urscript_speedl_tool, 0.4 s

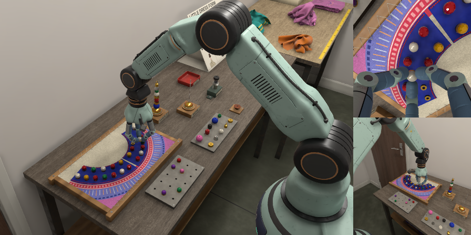R -92 769 844, 2 100 -1, -96 2 27, 12, tips 0 -14 145, 12 7 145, -12 7 145. Base. Camera 1646, 3 62 78, 100 -5 0

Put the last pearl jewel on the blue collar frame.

speedl(in_tool([-0.020, 0.067, 0.017, 0.00, 0.01, 0.05]), a=5)
rq_move(255)
set_thumb([0.000, 0.000, 0.000])
set_index([0.000, 0.000, 0.000])
set_middle([-0.001, 0.003, 0.002])
set_base([0.000, 0.000, 0.000])
